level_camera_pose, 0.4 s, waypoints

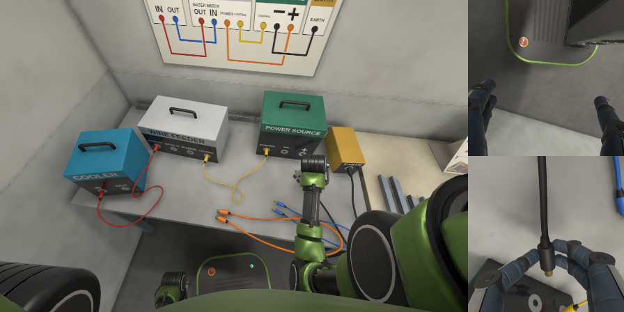R 308 780 393, -9 99 14, -83 0 -55, 15, tips 0 -15 144, 12 16 146, -12 17 147. L -215 1069 -90, 0 100 -1, 12 -1 -99, 126, tips 0 75 145, 12 -74 147, -12 -74 147. Base. Head -7 57. Camera 1722, 0 84 54, 100 0 0
R577695348491599514417500445015t500500500i500500500m500500500 L446767228500600499512499401126t500500500i500500500m500500500 B500500500 E500500

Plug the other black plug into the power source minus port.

R565695357498599512401500488000t500528484i500476488m500474488
